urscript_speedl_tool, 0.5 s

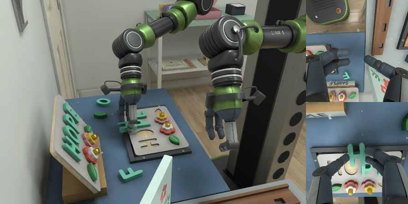R -77 462 676, -12 99 -3, -31 -1 95, 32, tips 0 -25 144, 12 24 146, -12 25 146. L 152 386 480, 0 100 0, 11 0 -99, 27, tips 0 23 129, 12 -21 131, -12 -21 131. Base. Camera 1268, 0 50 87, 100 0 0

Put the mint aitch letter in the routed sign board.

speedl(in_tool([-0.071, -0.106, 0.009, -0.02, 0.00, 0.08]), a=5) # right
rq_move(220) # right
set_thumb([0.000, 0.000, 0.000]) # right
set_index([0.000, 0.000, 0.000]) # right
set_middle([0.000, 0.000, 0.000]) # right
speedl(in_tool([0.000, 0.001, 0.000, 0.00, 0.00, 0.00]), a=5) # left
rq_move(200) # left
set_thumb([0.000, 0.000, 0.000]) # left
set_index([0.000, 0.000, 0.000]) # left
set_middle([0.000, 0.000, 0.000]) # left
set_base([0.000, 0.000, 0.000])
